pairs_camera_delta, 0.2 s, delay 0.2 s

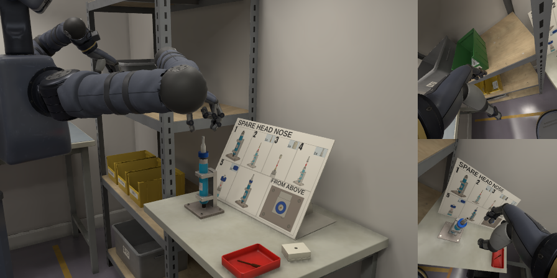R -17 -37 1118, 1 97 25, 93 -10 35, 50, tips 15 14 124, 24 80 126, 6 80 126, -10 40 66, -22 39 59. L -360 -195 1365, 1 97 24, -71 18 -68, 96, tips 15 12 123, 21 -106 124, 4 -106 125, -13 -107 122, -28 -104 102. Base. Camera 532, -1 -97 -25

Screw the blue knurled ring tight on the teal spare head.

R: position x=+1 y=+7 z=-54 rotation rx=-0.1 ry=-15.3 rz=-3.9 grip=+1 thumb thumb_x=+0 thumb_y=+0 thumb_z=+0 index index_x=+0 index_y=+0 index_z=+0 middle middle_x=+0 middle_y=+0 middle_z=+0 ring ring_x=+0 ring_y=+0 ring_z=+0 little little_x=+1 little_y=+0 little_z=+0 | L: position x=+0 y=+0 z=+1 | base forward=+0 left=+0 turn_left=+0.0
